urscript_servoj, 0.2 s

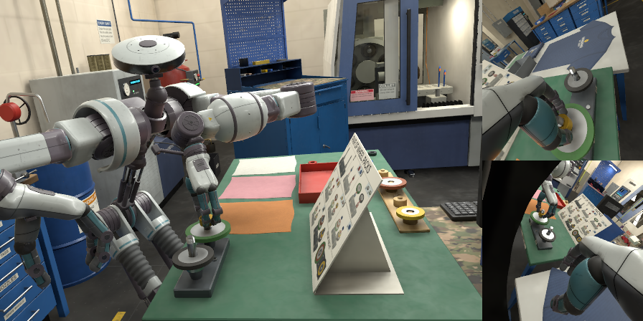R joints -10 94 52 80 127 -92 -74, 583 -656 227, 0 -1 -100, 32 95 -1, 58, tips 21 18 154, 30 97 155, 6 97 155. L joints 125 11 -90 124 58 -85 87, 504 -225 116, -3 1 -100, -88 47 4, 31, tips 22 -30 154, 30 -81 154, 6 -82 154. Torso joints 382. Base. Camera 1184 -946 546, -57 77 -28, 82 57 -11
servoj([-0.1702, 1.6480, 0.9142, 1.3991, 2.2183, -1.6135, -1.2830]) # right
rq_move(130) # right
set_thumb([0.021, 0.018, 0.154]) # right
set_index([0.030, 0.097, 0.155]) # right
set_middle([0.006, 0.097, 0.155]) # right
servoj([2.1775, 0.1888, -1.5774, 2.1581, 1.0167, -1.4893, 1.5152]) # left
rq_move(188) # left
set_thumb([0.022, -0.030, 0.154]) # left
set_index([0.030, -0.081, 0.154]) # left
set_middle([0.006, -0.082, 0.154]) # left
set_torso([0.382])
set_base([0.000, 0.000, 0.0000])

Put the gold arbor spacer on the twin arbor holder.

servoj([-0.1718, 1.6492, 0.9131, 1.3978, 2.2193, -1.6122, -1.2843]) # right
rq_move(129) # right
set_thumb([0.022, 0.018, 0.154]) # right
servoj([2.1699, 0.1879, -1.5896, 2.1558, 1.0035, -1.4828, 1.5177]) # left
rq_move(221) # left
set_thumb([0.023, -0.042, 0.151]) # left
set_index([0.030, -0.076, 0.153]) # left
set_middle([0.007, -0.078, 0.153]) # left
